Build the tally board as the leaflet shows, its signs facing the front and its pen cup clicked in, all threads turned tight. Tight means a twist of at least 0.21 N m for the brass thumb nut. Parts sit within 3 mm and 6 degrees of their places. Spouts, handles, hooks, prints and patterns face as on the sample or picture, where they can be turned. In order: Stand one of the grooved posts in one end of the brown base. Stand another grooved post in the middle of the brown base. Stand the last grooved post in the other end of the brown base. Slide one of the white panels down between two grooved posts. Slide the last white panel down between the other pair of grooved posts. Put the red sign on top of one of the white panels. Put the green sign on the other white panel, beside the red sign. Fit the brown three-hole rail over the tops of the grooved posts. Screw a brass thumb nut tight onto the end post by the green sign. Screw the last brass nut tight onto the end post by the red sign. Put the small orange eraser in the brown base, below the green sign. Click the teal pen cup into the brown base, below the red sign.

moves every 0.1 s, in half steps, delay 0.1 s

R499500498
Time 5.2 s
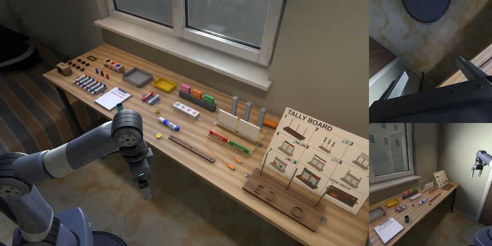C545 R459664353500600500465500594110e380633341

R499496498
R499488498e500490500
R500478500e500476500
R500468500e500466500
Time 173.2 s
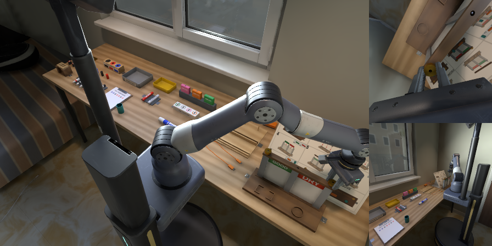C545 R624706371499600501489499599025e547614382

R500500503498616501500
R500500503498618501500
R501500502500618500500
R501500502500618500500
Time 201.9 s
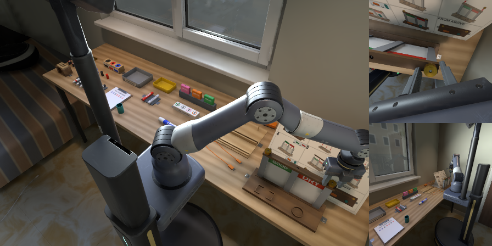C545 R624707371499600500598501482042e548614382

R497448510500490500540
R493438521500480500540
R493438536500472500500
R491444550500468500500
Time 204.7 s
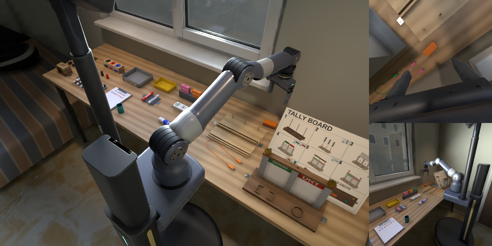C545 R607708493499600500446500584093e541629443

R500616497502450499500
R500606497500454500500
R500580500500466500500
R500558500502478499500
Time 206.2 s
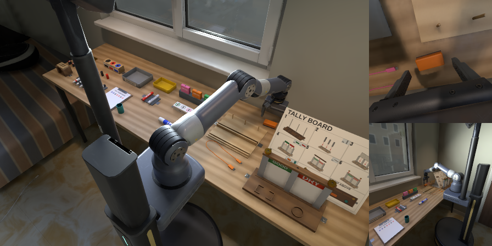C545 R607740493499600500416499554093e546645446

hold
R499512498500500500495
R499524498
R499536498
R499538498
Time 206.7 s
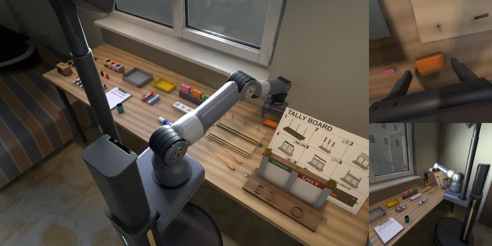C545 R607743493499600500416499554088e547647446

R499532498
R499520498499500498500
R499508498
R499502498
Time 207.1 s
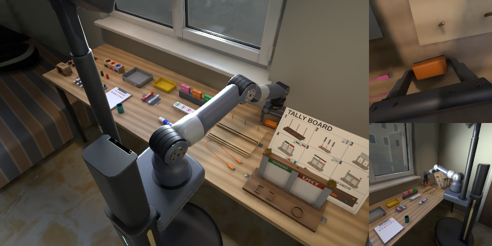C545 R607750493500600500416500554088e548652447

hold
hold
R499498498500500500460
R499498498500500500460
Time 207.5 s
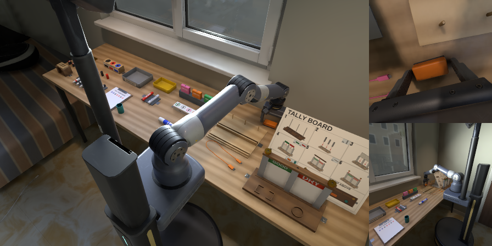C545 R607750493500600500416500554088e548652447

R499498498500500500460
R499498498500500500460
R500498500500500500460
R500498500500500500490
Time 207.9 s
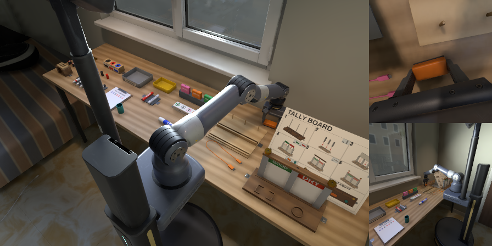C545 R607750493500600499416500554069e548652447

R499500498500500500490
R499500498500500500490
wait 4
R496484498
R495466497
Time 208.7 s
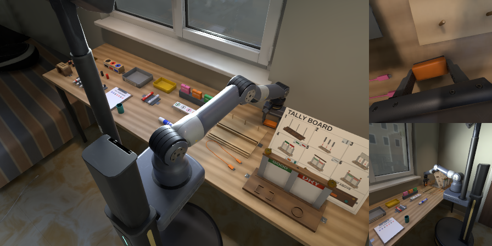C545 R607750493500600499416500554069e548653447

R485444491
R474428483
R457420471501502502500
R444418460
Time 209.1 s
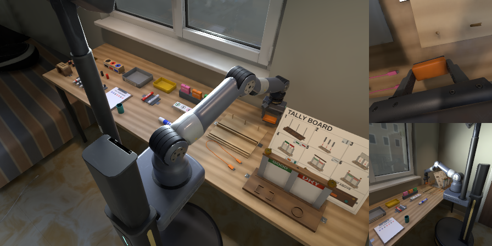C545 R603738490500600500416500554069e545640446

R432416449500502500500
R426418441
R424422432498502501500
R426424426
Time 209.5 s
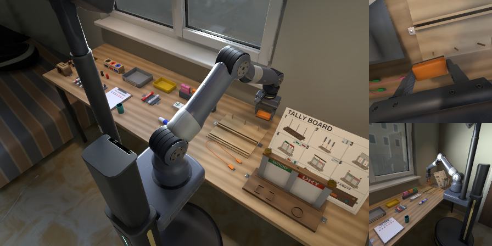C545 R588720479500600500417500556069e534615438

R429426419498502501500
R434428412
R443430405501504502500
R449430400
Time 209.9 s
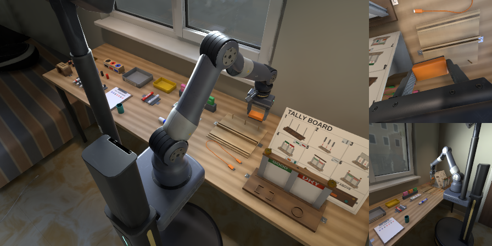C545 R573704461500600500418500557069e520596424

R461436398498502501500
R471442398
R482450400498502501500
R492462405
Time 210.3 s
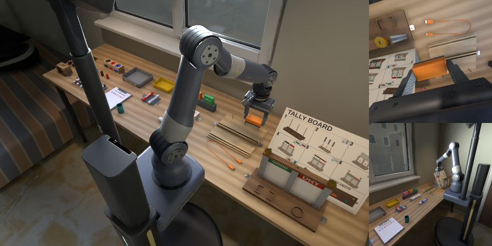C545 R566692442500600501419499558069e505584409

R498474410498502501500
R505482415
R510494419
R512504425
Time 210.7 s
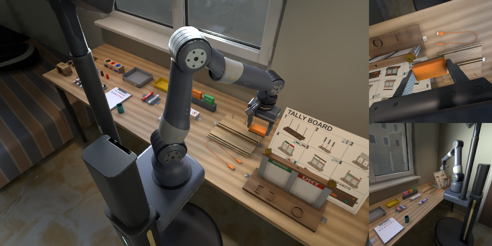C545 R565685420499600501419499559069e497581400

R516516426499502498500
R517526431
R519540434
R522550440498502501500
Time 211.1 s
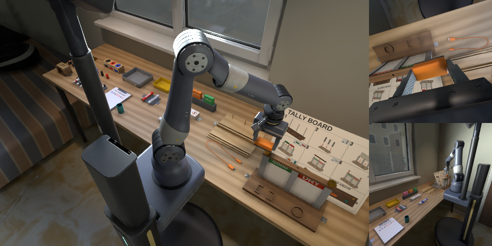C545 R568690405500600501420499560069e499581397

R519560450
R518570455499502498500
R514576463
R514582469500502500500
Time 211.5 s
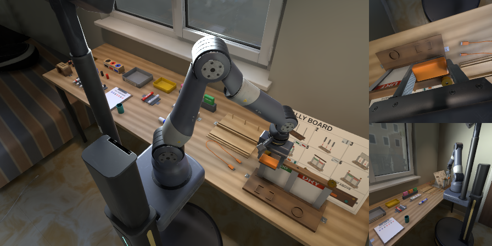C545 R572704394499600500421499561069e511585394

R511586476
R508592481
R505592486499502498500
R503592490
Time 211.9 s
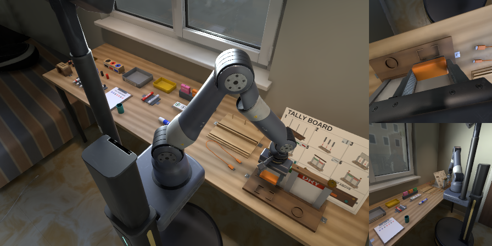C545 R575724389499600500421499562069e526593391

R502576496
R500554497
R499538498
R500524500
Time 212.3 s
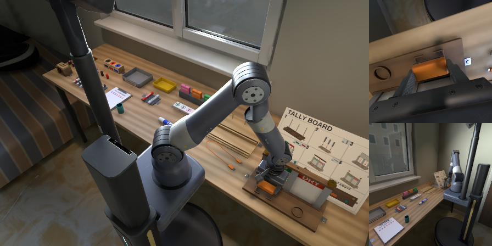C545 R575739388499600500422500562069e538603390

R500508500
hold
hold
R499502498
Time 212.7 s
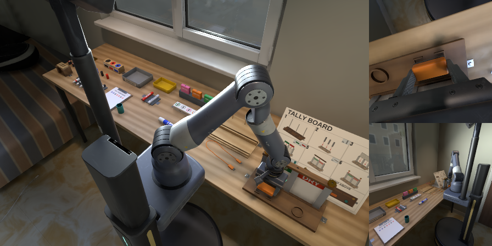C545 R575741388499600500422500562069e540605390

R499506498
R497510500
R497510500
R497510500
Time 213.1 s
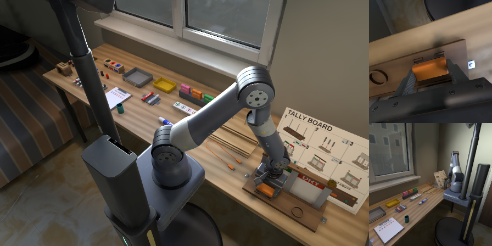C545 R575742387499600500422500562069e541606389

R499510498
R499510498
R499510498
R500510500
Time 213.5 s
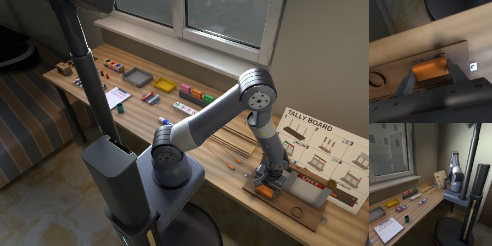C545 R575745387499600500422500562069e543607389

hold
hold
hold
R498500501501500502516
hold
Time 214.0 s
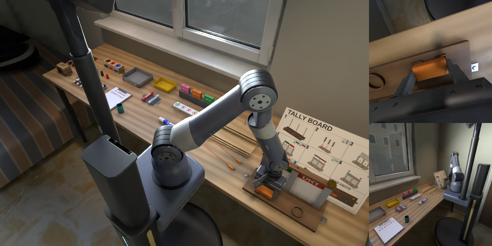C545 R575746387500600500422500562069e544608389

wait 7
R498500501
hold
hold
R500486500
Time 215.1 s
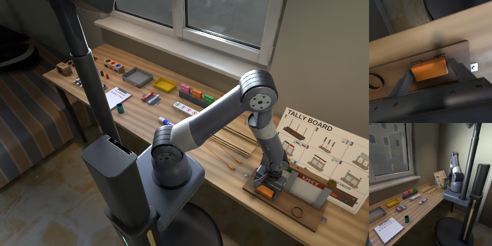C545 R575746388499600500422499562085e544608389

R499466498
R497434500
R497408500
R495404504
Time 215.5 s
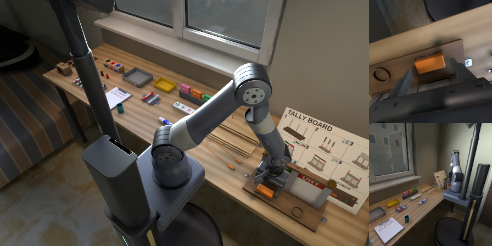C545 R575736387499600500422499562085e539603389

R489416506
R472436522
R450454539
R424472559
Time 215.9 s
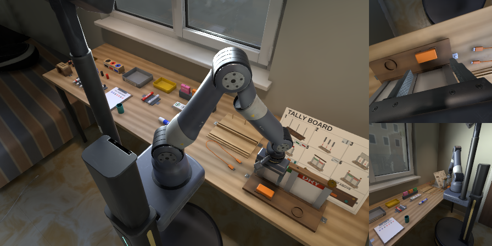C545 R570719391499600500422499562085e524592391

R409482572
R401490578
R398496580
R396500581
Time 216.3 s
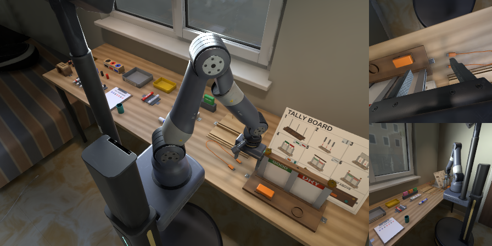C545 R553716404499600500422500562085e510585398

R396502581
R398502580
R396502581503500500500
R398502580
